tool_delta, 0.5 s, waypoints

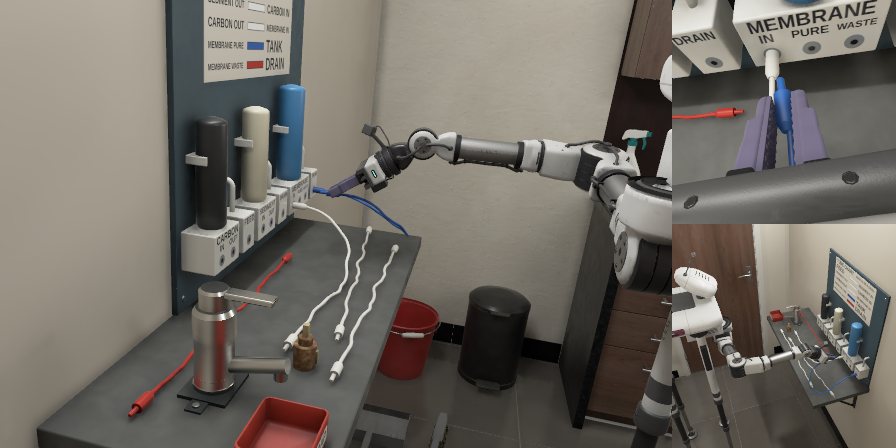R 22 324 1230, -82 56 11, 14 1 99, 13. Camera 466, 2 31 95, 100 -7 0

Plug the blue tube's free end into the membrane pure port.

R492531544490499507487
